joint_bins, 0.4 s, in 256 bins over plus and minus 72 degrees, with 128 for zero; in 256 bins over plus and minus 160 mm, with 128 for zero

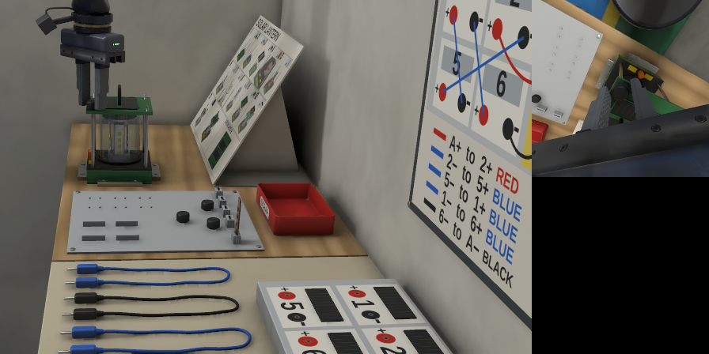R joints 4 21 111 0 47 131, 393 -24 952, 0 0 -100, -71 71 0, 29. Torso joints 520. Base. Camera 425 -1413 1283, 19 93 -31, 98 -18 7

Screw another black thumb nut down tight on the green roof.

132 123 121 128 141 106 80 128 128 128 128
